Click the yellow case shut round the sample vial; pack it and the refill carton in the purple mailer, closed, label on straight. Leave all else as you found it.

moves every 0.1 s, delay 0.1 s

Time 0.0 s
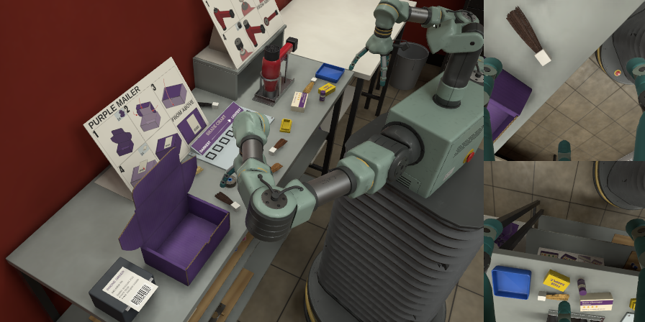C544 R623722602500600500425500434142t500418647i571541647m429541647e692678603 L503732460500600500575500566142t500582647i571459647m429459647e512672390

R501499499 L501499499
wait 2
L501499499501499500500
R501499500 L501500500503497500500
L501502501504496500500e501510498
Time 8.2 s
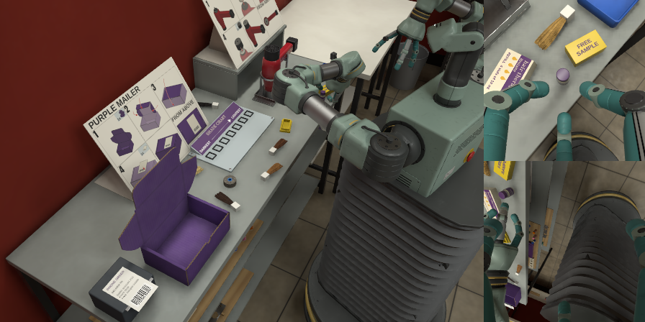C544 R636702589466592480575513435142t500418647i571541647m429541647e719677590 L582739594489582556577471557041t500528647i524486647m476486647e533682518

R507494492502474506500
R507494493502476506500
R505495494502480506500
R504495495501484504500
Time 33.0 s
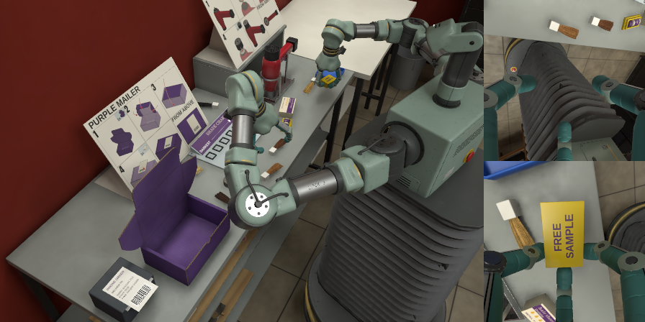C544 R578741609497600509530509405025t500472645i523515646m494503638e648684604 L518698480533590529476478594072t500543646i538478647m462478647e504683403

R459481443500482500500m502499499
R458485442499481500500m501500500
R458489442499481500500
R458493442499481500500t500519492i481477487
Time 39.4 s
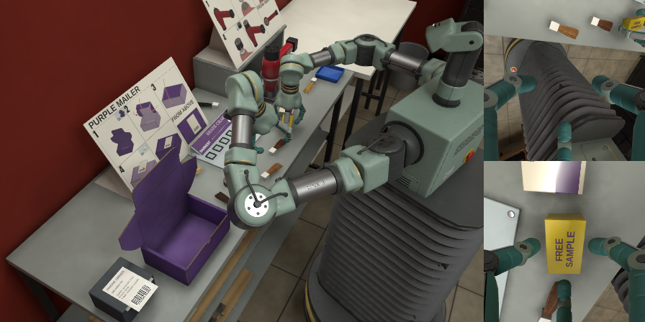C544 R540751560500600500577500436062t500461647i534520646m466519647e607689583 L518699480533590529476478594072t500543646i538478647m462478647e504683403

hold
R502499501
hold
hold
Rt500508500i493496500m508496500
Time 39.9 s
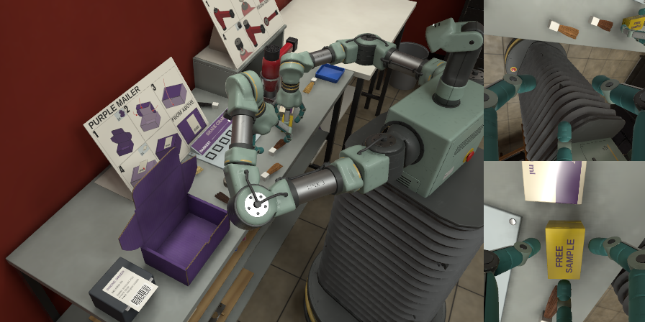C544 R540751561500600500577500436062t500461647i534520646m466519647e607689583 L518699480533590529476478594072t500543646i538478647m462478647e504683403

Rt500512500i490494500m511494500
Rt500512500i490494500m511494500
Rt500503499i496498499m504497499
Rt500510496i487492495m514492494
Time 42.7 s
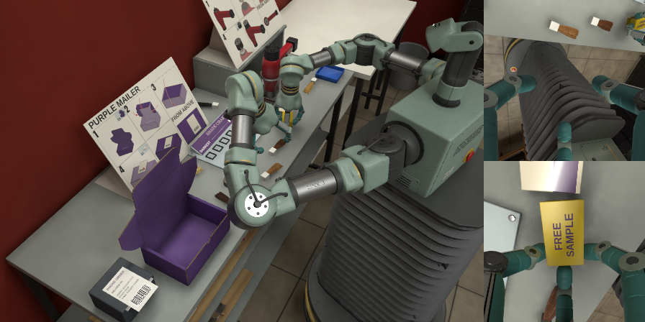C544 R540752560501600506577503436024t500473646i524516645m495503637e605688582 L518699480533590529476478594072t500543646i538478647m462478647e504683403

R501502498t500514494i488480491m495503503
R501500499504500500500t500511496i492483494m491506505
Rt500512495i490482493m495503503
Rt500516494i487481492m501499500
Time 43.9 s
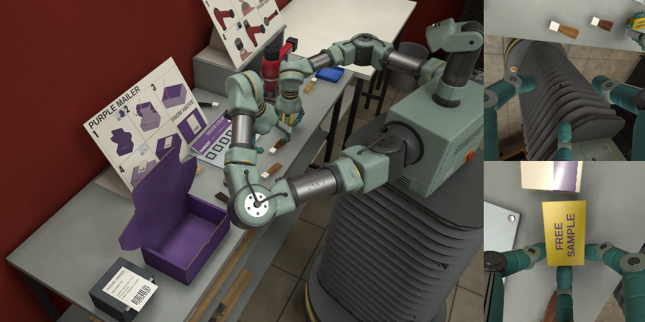C544 R540753560502599512577506436029t500470646i525517646m494504638e604687580 L518699480533590529476478594072t500543646i538478647m462478647e504683403

Rt500495500i505501500m492505503
Rt500494501i506502501m484509506
Rt500497501i503501501m483510507
Rm485508506
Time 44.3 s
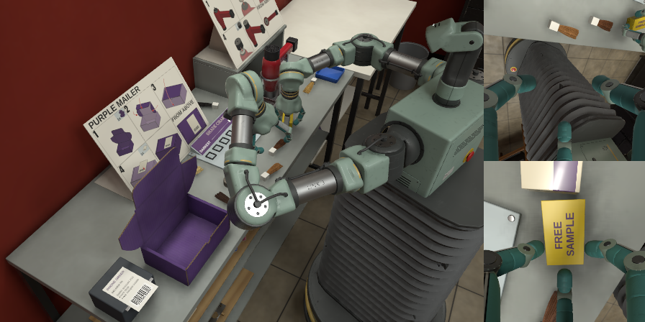C544 R540753560502599511577506436047t500464646i531518646m480512643e604687580 L518699480533590529476478594072t500543646i538478647m462478647e504683403

Rm490505503
Rm494503501
R501497500
R501494500
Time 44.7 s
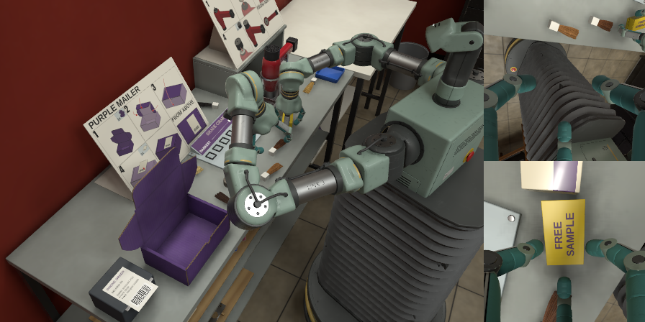C544 R540753560502599511577506436054t500465647i531518647m470517646e604687580 L518699480533590529476478594072t500543646i538478647m462478647e504683403

R501488500499500500500
R502483502497499500500
R502479507493497501500
R503479513490495501500
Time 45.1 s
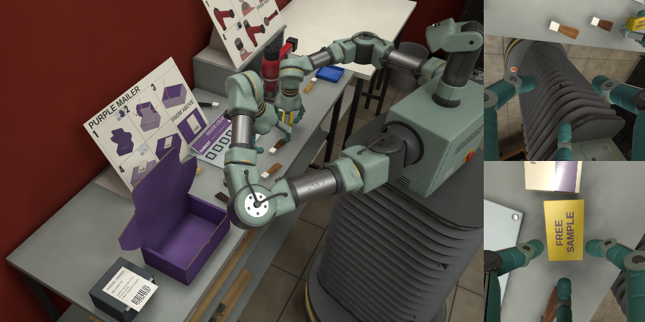C544 R540749560501600509577505437054t500465647i531518647m470517646e605685581 L518699480533590529476478594072t500543646i538478647m462478647e504683403

R504482519490495501500
R504487522493496501500
R505492521
R504495516
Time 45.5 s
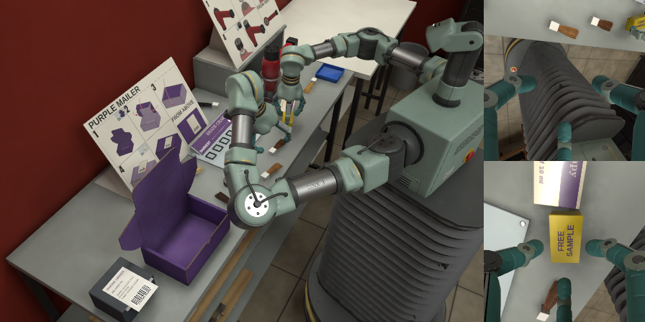C544 R541744566500600501580500440054t500465647i531518647m470517646e609683585 L519699480533590529476478594072t500543646i538478647m462478647e504683403

R503496510
hold
hold
hold
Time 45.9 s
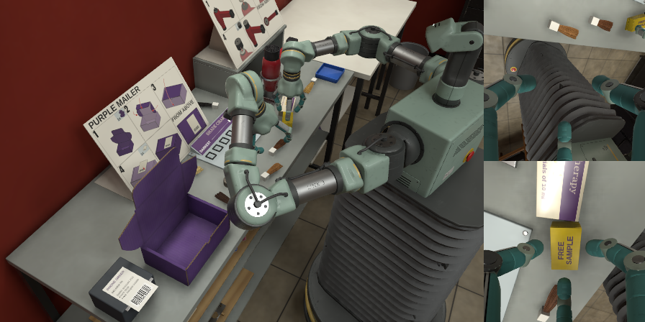C544 R541744568500600500580500440054t500465647i531518647m470517646e610683586 L518699480533590529476478594072t500543646i538478647m462478647e504683403

R502499500t500502500i499499500m501500501
R502500500t500505500i496497500m504498501
Rt500505500
R502500500499501500500t500505500i496497500m505497500
R502500500t500505500i495497500m505497500
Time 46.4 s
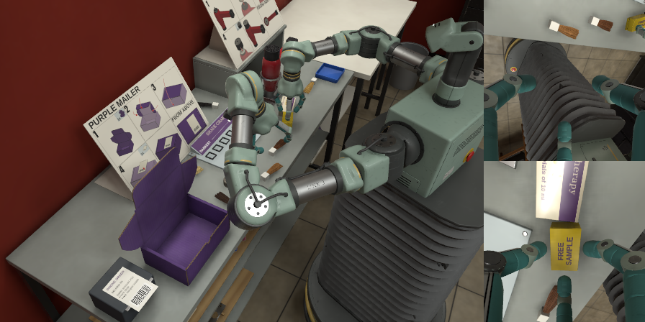C544 R541744568500600500580500440045t500470647i527516647m473516647e610683586 L518699480533590529476478594072t500543646i538478647m462478647e504683403

Rt500505500m505497500
R502500500500501500500t500505500i495497500m505497500
Rt500505500i495497500m505497500
R502500500t500505500i495497500m505497500
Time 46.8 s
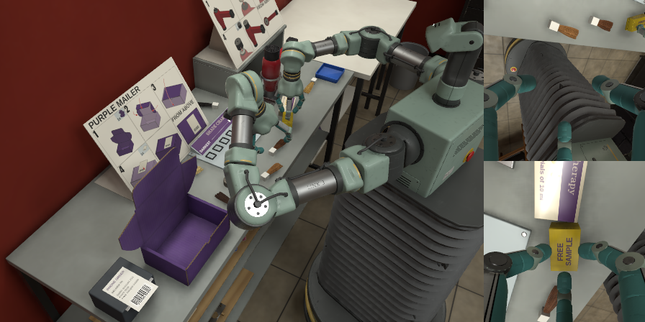C544 R542744569500600500580500439032t500476647i522512647m479512647e610683586 L518699480533590529476478594072t500543646i538478647m462478647e504683403

R502500500500501500500t500505500i495497500m505497500
R502503500t500505500i495497500m505497500
R501505500t500505500i495497500m505497500
R501508500t500505500i495497500m505497500
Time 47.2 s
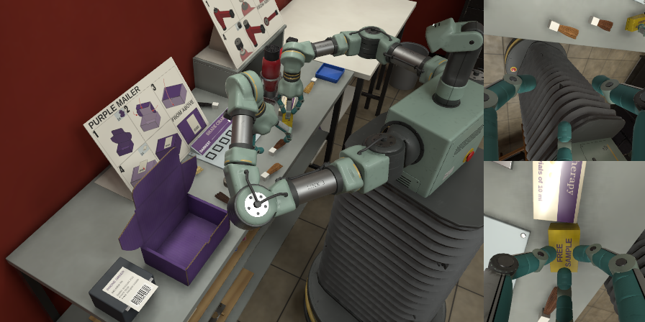C544 R542745569500600500579500439020t500483647i516509647m485509647e610684586 L518699480533590529476478594072t500543646i538478647m462478647e504683403

R501509500t500505500i495497500m505497500
R501510500t500505500i495497499m506497499
R502510500t500505500i495497499m506497499
R502512500t500505500i495497500m505497500
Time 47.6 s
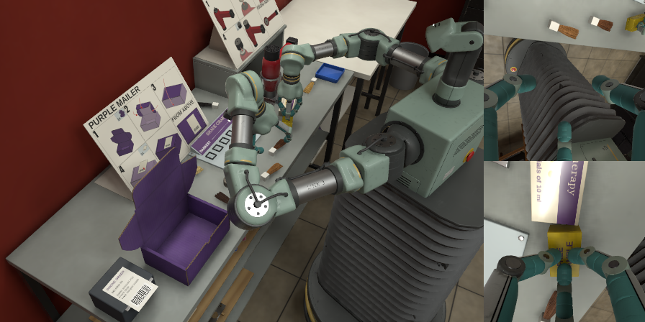C544 R541747569500600500579500439006t500489646i510506646m491506646e610685586 L519698480533590530476478594072t500543646i538478647m462478647e504682403

R502514500t500505500m504497500
Rt500505500i496498500m504497500
Rt500505500i496497500
Rt500506497i492495496m508495496
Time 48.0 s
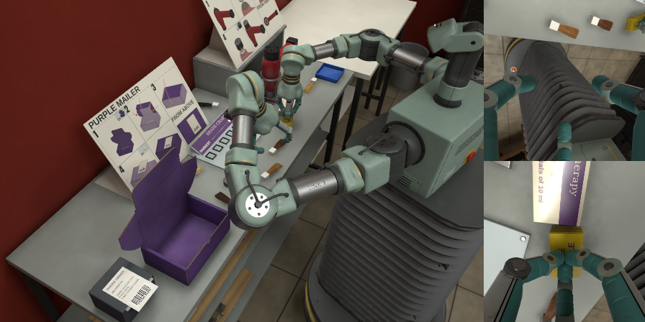C544 R541748569499600500579501439000t500492647i507505647m494504647e610686586 L519698480533590530476478594072t500543646i538478647m462478647e504683404

Rt500519489i477486483m523486483
Rt500529479i466480468m534479467
R504513500t500531477i464479464m536478463
R504512500t500529478i465480465m535479464
R505508500t500515487i477487479m522486479
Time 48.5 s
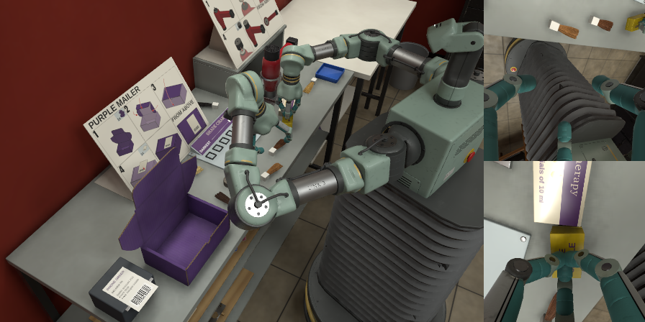C544 R541748569499600500579501439000t500494646i505503646m496503646e610686586 L519699480533590530476478594072t500543646i538478647m462478647e503683404

R505503499t500487499i506504497m493503497
R505499499500500498500t500469501i528517501m471516501
R505494498t500471503i530519503m469518503
R503493497t500467503i528517503m471517503
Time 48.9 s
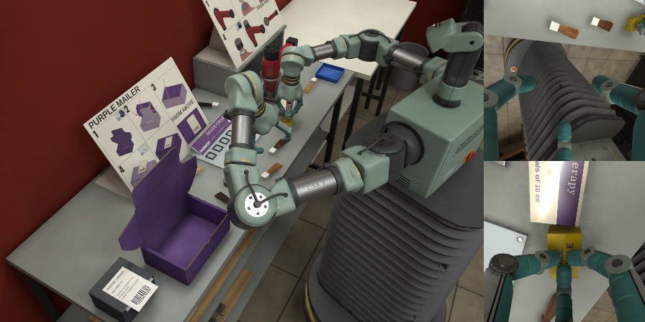C544 R542748569500600500579500439037t500472646i523513645m478512645e610685586 L518699480533590529476478595072t500543646i538478647m462478647e503683404

R503495495t500482501i519512501m480512501
R501498494t500494500i506504500m490507500
R501502495t500501500i500500501m499501500
R501508496t500503500i497498500m503498500e497511497
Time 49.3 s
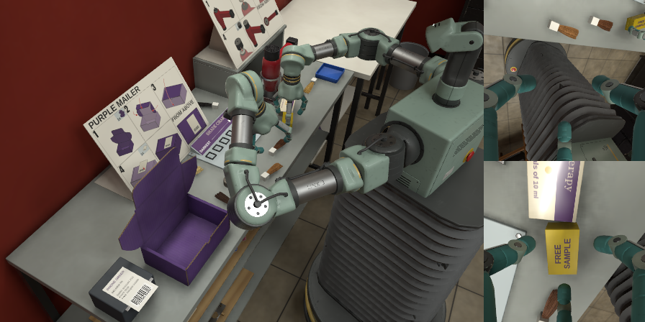C544 R542747567501600500579499439073t500457646i538523647m460523646e610685585 L518698480533590530476478594072t500543646i538478647m462478647e504683403

R501513497m504498500
R502514498m503498500
R502513499
hold
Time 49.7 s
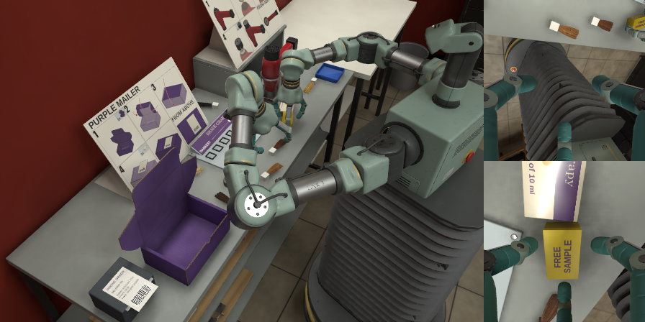C544 R542751566501600500579499439068t500458646i536521647m464521646e609689585 L518699480533590529476478594072t500543646i538478647m462478647e503683404

hold
R501501500
hold
hold
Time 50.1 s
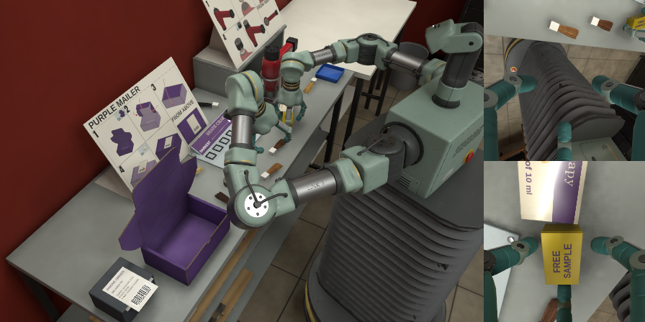C544 R542753566501600500579499439067t500458646i536521647m464521646e609690585 L518699480533590529476478594072t500543646i538478647m462478647e503683404

hold
Rt500509500i492495500m508495500
Rt500514500i488493500
Rt500512500m507496500
hold
Rt500503500i497498500
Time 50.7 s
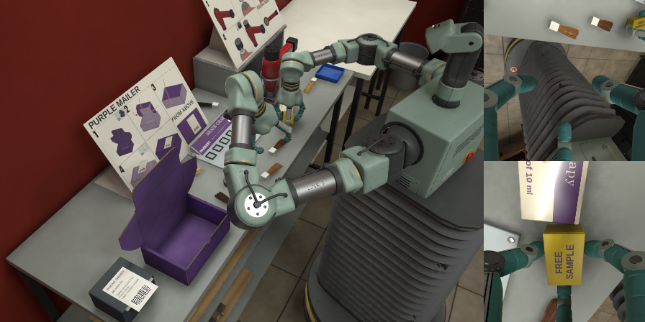C544 R542753566501600500579499439047t500470647i527516647m471516647e609690585 L518699480533590529476478594072t500543646i538478647m462478647e503683404

Rt500504500i496497499m502499500
Rt500505500i494496499m503499500
Rt500506499i493495498m504498500
Rt500506498i492494497
Rt500506497i491493497m505498499
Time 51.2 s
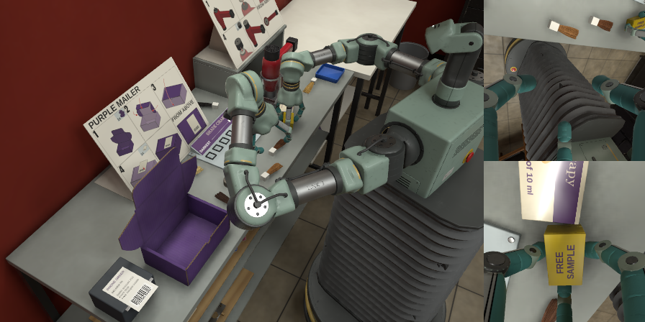C544 R542753566501600500579499439044t500471647i525515647m472516647e609690585 L518699480533590529476478594072t500543646i538478647m462478647e503683404

Ri490492496m505498498
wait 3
R502491500
R503481499
R507465494
R512453488
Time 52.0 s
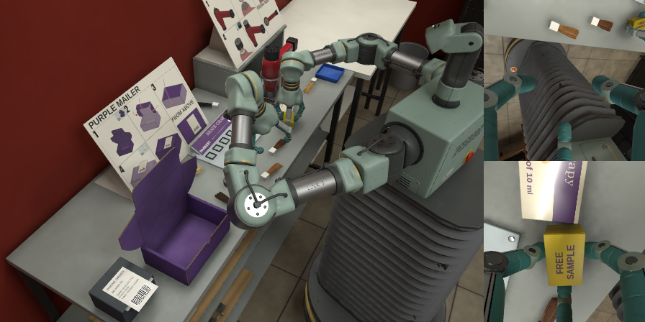C544 R542750566501600500579499439044t500471647i525515647m472516647e610687585 L518699480533590529476478594072t500543646i538478647m462478647e503683404

R521444478
R528442470
R536444463
R540448459
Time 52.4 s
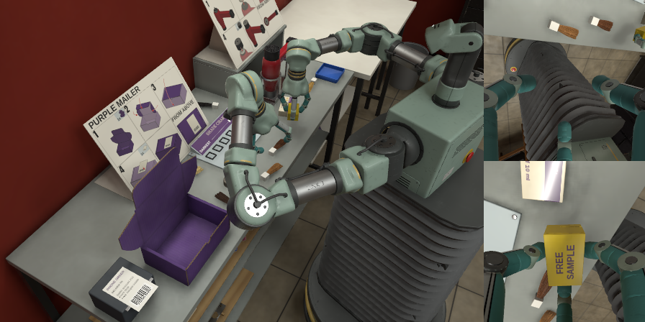C544 R547735560501600500579500439044t500471647i525515647m472516647e613677587 L518699480533590529476478594072t500543646i538478647m462478647e503683404

R543452455
R545456453e504481500
R546462452e501485498
R545468453
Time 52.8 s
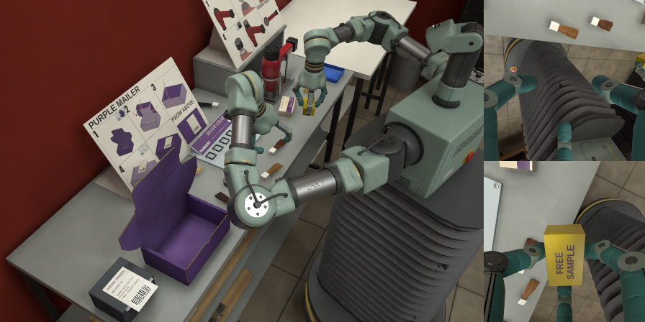C544 R560720546500600500579500439044t500471647i525515647m472516647e615669588 L518699480533590529476478594072t500543646i538478647m462478647e503683404

R538476461
R529484470
R519491482
hold
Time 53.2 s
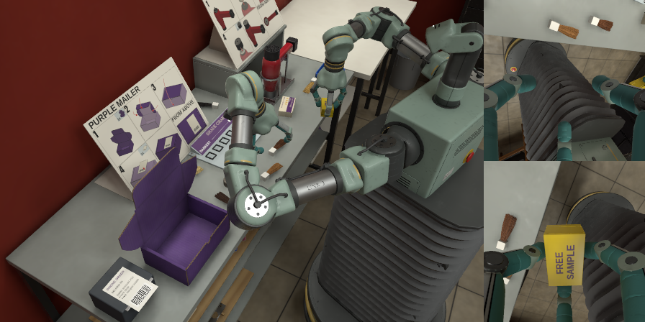C544 R570713534500600500579500439044t500471647i525515647m472516647e614667587 L518699480533590529476478594072t500543646i538478647m462478647e503683404

R505497496
hold
hold
hold
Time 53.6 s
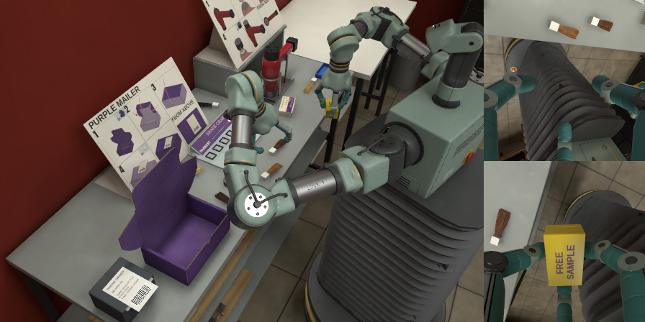C544 R572713533501600500579499439044t500471647i525515647m472516647e614667587 L518699480533590529476478594072t500543646i538478647m462478647e503683404

hold
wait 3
B500502501
B500504502
B499506503
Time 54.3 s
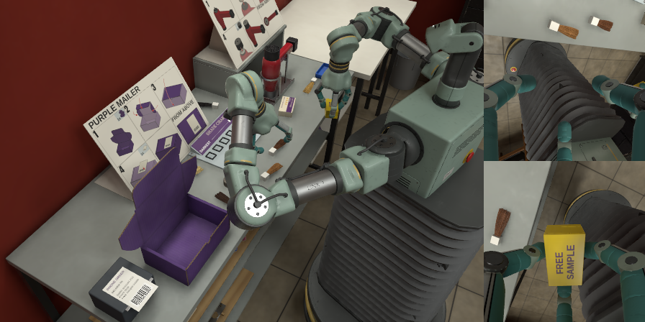C544 R571713533501600500579499439044t500471647i525515647m472516647e613667586 L518698480533590529476478594072t500543646i538478647m462478647e503683403

B499507504
B499508504
B499509505
B499510505
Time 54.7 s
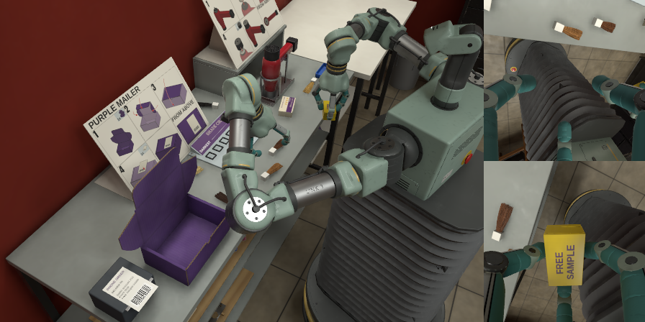C544 R569713529501600500580499440044t500471647i525515647m472516647e610667584 L516699476533590530475478594072t500543646i538478647m462478647e502683399

B499511505
B499511505
B499511506
B499511506
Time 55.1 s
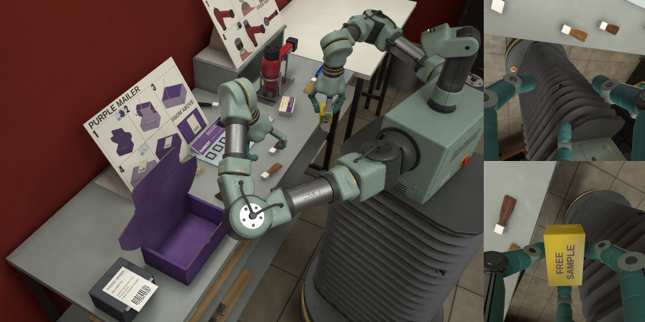C544 R565713526501600500581499441044t500471647i525515647m472516647e605667580 L513699472532590530473478594072t500543646i538478647m462478647e500683394

B499511506
B499510505
B499509505
B499508504
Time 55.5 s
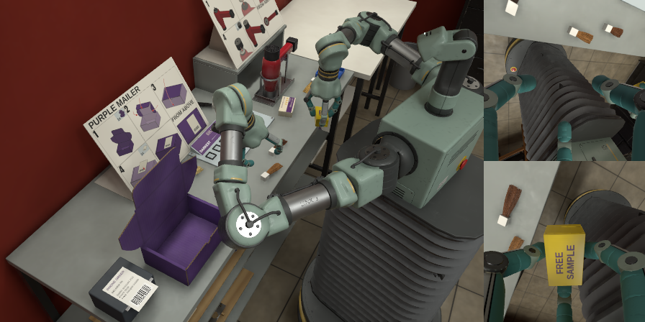C544 R561713521501600500582499442044t500471647i525515647m472516647e601667577 L510699467532590531472478593072t500543646i538478647m462478647e498683389

B499507504
R502499500 B499506503
B500504502
B500503501
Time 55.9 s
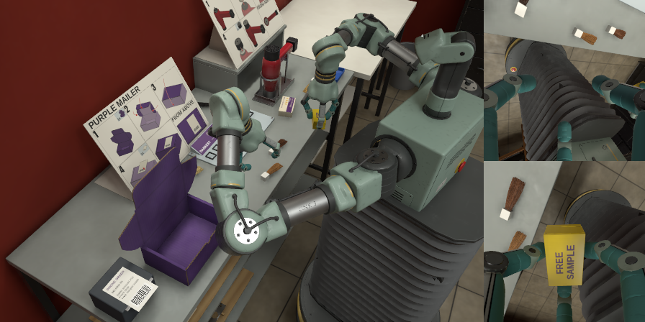C544 R559713519501600500582499443044t500471647i525515647m472516647e598667575 L509699463531590531471478593072t500543646i538478647m462478647e497683386

hold
hold
B500502501
B499504502
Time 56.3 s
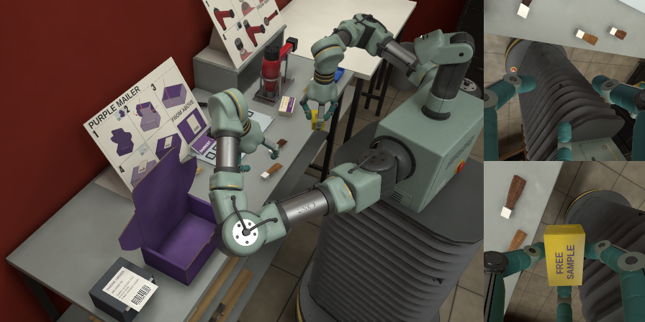C544 R559713518501600500582499443044t500471647i525515647m472516647e598667574 L508699463531590531471478593072t500543646i538478647m462478647e497683386

B499507503
B499508504
B499509505
B499510505
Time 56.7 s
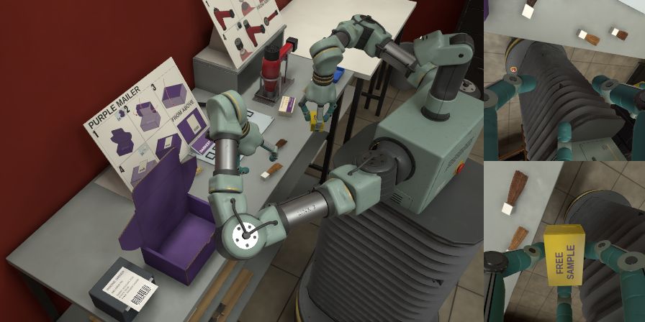C544 R556713515501600500583499444044t500471647i525515647m472516647e594667571 L506699459531590532470478593072t500543646i538478647m462478647e496683382

B499511505
B499511505
B499511506
B499511506
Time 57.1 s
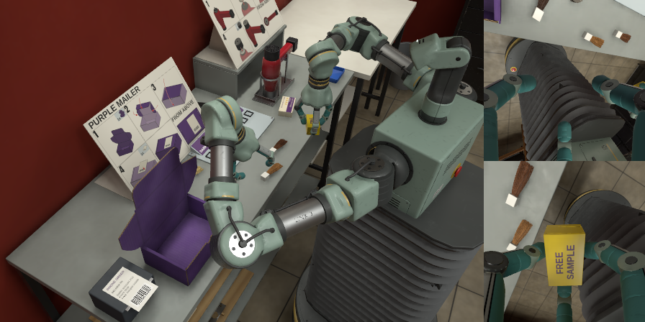C544 R553713511501600500584499445044t500471647i525515647m472516647e590667568 L504699455531590532469478592072t500543646i538478647m462478647e494683377

B499511506
B499510505
B499509505
B499507504
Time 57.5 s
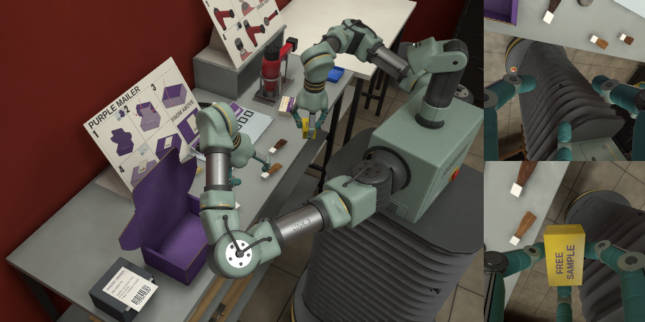C544 R549713507501600500584499446044t500471647i525515647m472516647e586667564 L501699449530590532467478592072t500543646i538478647m462478647e493683372

B499506503
B500505502
hold
B500502501
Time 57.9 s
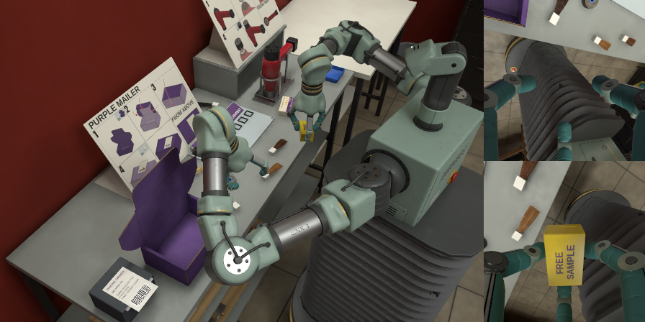C544 R548713504501600500585499447044t500471647i525515647m472516647e584667562 L500698447530590533467478592072t500543646i538478647m462478647e492683369

hold
B500502501
B500503502
B499506503
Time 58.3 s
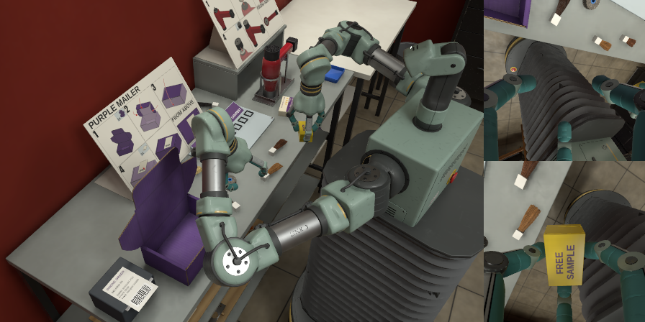C544 R547713504501600500585499447044t500471647i525515647m472516647e583667562 L499698446530590533466478592072t500543646i538478647m462478647e492683368

B499507504
B499509504
B499509505
B499510505
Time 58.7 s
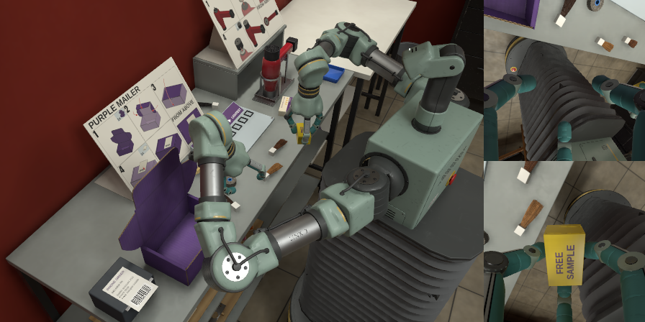C544 R544713500501600500585499448044t500471647i525515647m472516647e580667558 L498699442529590533465478591072t500543646i538478647m462478647e491683364

B499511506
B499511505
B499511505
B499511505
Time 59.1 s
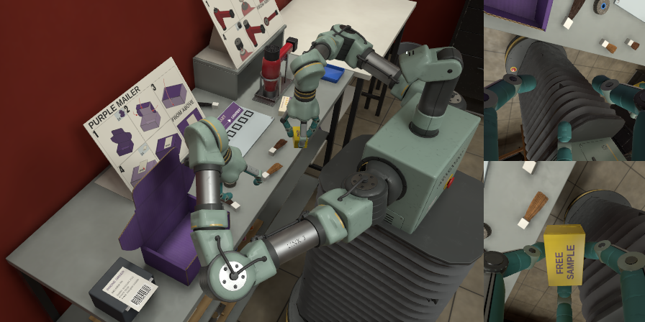C544 R541713496501600500586499449044t500471647i525515647m472516647e576667555 L495699437529590533464478591072t500543646i538478647m462478647e490683359

B499511506
B499509505
B499508504
B499507503
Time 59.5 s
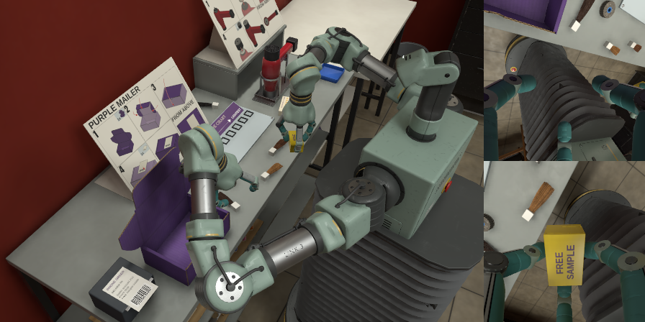C544 R538713492501600500587499451044t500471647i525515647m472516647e572667551 L493699432528590534463478590072t500543646i538478647m462478647e489683354

B499506503
B500504502
hold
B500501501
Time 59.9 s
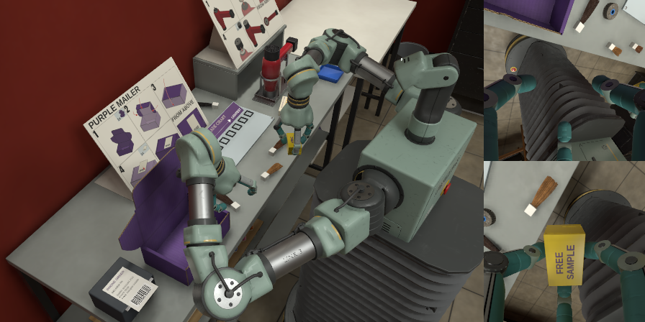C544 R537713490501600500587499451044t500471647i525515647m472516647e570667549 L492699430528590534462478590072t500543646i538478647m462478647e488683352

B499501501
B499503502
B500505502
B500507503
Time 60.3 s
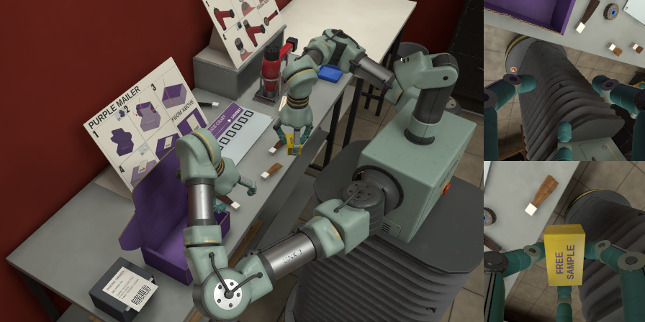C544 R536713489501600500587499452044t500471647i525515647m472516647e569667548 L492698429528590534462478590072t500543646i538478647m462478647e488683350

B499508504
B499509505
B499510505
B499510505
